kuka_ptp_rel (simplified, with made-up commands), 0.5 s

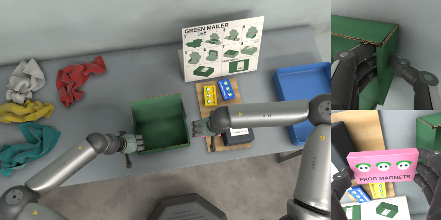R joints 110 27 -123 116 -62 -2 93, 490 -129 122, 15 -1 -99, 13 99 1, 93, tips 0 -59 145, 23 52 146, 0 52 147, -23 52 147. L joints 87 55 -110 112 -47 -3 52, 493 175 55, 13 -37 -92, 5 93 -37, 4, tips 0 12 144, 23 -10 147, 0 -10 146, -23 -10 146. Torso joints 750. Base. Camera 218 104 1302, 31 -6 -95, -17 -99 0

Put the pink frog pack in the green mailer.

R: PTP_REL {A1 -2.39, A2 -9.43, A3 3.47, A4 -4.43, A5 -0.60, A6 1.06, A7 0.13}
R: GRIP(78.6)
L: PTP_REL {A1 -0.05, A2 -0.02, A3 -0.01, A4 -0.03, A5 0.04, A6 -0.03, A7 -0.02}
L: GRIP(0.0)
